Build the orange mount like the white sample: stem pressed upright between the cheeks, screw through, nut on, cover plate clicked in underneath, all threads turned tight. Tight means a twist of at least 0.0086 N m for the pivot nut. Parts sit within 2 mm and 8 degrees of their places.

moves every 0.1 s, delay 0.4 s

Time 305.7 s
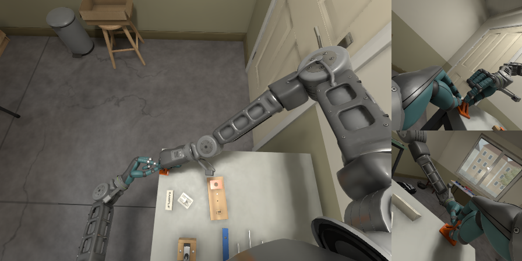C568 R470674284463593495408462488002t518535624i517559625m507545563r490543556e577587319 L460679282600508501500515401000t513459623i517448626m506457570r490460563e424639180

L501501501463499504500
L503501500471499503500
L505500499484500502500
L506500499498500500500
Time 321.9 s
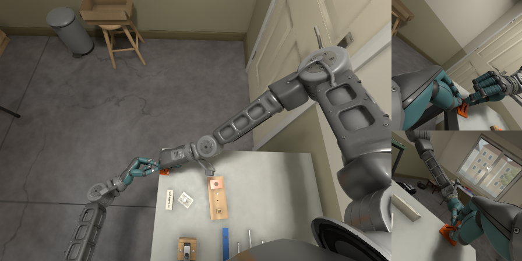C568 R470674284463593495408462488003t517534624i518559625m507545563r490543556e577587319 L460679281599512499501483401000t514459624i517447626m506457571r490460563e416634177

L503501500478499503500e488485519
L506501499
L507501498507500499500
L506501498522501497500t501497499
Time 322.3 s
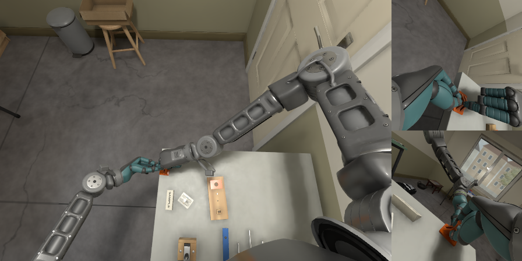C568 R470674284463593495408462488003t518534624i518559625m507545563r490543556e577587319 L460679281598516491504432427000t514459624i517448625m506457571r490460563e400621184

L505500498531501496500i500501500
L504500498536500495500t501497500
L504500498539499495500t501497500i500504499
L503501498540499495500
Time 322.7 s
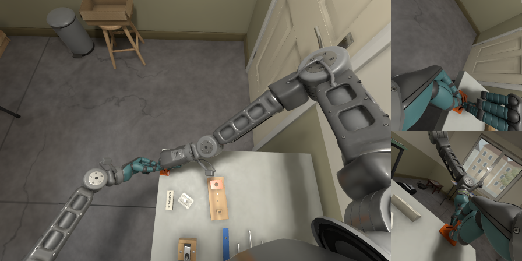C568 R470674284463593495408462488003t518534624i518559625m507545563r490543556e577587319 L461679281598516491504432426000t513459624i518449625m506457571r490460563e399620185

L503501499541499495500t502497500
L502501499542499495500
L501502499543499495500
L501502499543499495500t502496499i500506498
